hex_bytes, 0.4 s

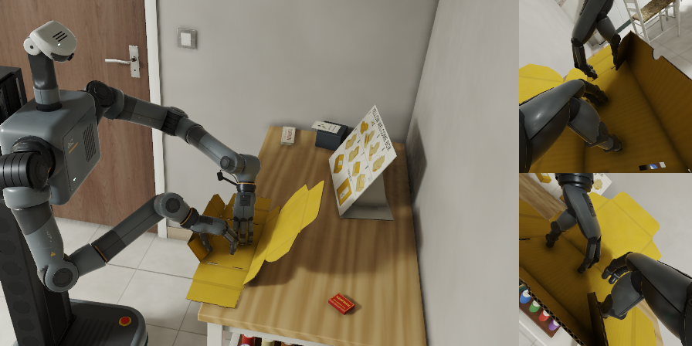R -60 1044 1241, 25 97 0, 97 -25 1, 50, tips 17 14 124, 27 81 124, 6 81 124, -16 82 121. L -5 1072 1348, 1 100 0, -1 0 100, 77, tips 16 0 124, 28 -94 125, 6 -93 124, -17 -95 121. Base. Camera 1870, 3 53 85, 100 -6 0

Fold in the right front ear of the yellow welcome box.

7A98508107FB8187947348008008008008008008008008008008008008008008008008008005AE8017CF80980381980680080D809800800800800800800
